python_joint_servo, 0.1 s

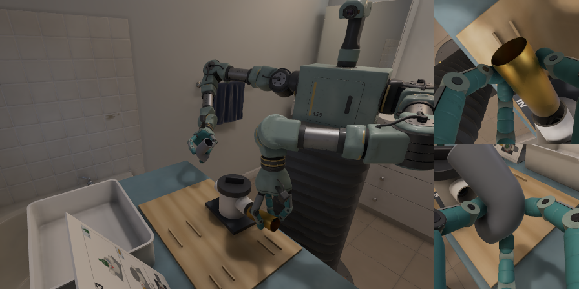R joints 24 96 -73 124 -99 -34 -56, 406 -354 135, 80 55 -23, 37 -77 -53, 39, tips 0 -29 147, 24 13 146, -24 13 146. L joints 86 7 -93 84 -135 114 21, 508 -4 93, 4 14 -99, 94 -33 -1, 24, tips 0 41 147, 4 -7 144, -9 -7 143. Torso joints 401. Base. Camera 1000 179 525, -73 -56 -40, -62 78 3
right.servo_j([0.423, 1.681, -1.272, 2.157, -1.725, -0.594, -0.971])
right.gripper.move(0.039)
right.move_thumb(0.000, -0.029, 0.147)
right.move_index(0.024, 0.013, 0.146)
right.move_middle(-0.024, 0.013, 0.146)
left.servo_j([1.508, 0.116, -1.631, 1.467, -2.357, 1.989, 0.366])
left.gripper.move(0.024)
left.move_thumb(0.000, 0.041, 0.147)
left.move_index(0.004, -0.007, 0.144)
left.move_middle(-0.009, -0.007, 0.143)
torso.move(0.401)
base.move(0.000, 0.000, 0.000)

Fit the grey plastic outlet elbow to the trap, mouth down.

right.servo_j([0.433, 1.649, -1.311, 2.269, -1.209, -0.628, -1.677])
right.gripper.move(0.024)
right.move_thumb(0.000, -0.016, 0.142)
right.move_index(0.018, 0.004, 0.144)
right.move_middle(-0.016, 0.003, 0.141)
left.servo_j([1.497, 0.114, -1.617, 1.467, -2.348, 1.976, 0.364])
left.gripper.move(0.009)
left.move_thumb(0.000, 0.028, 0.143)
left.move_index(0.000, 0.002, 0.140)
left.move_middle(-0.004, -0.002, 0.140)
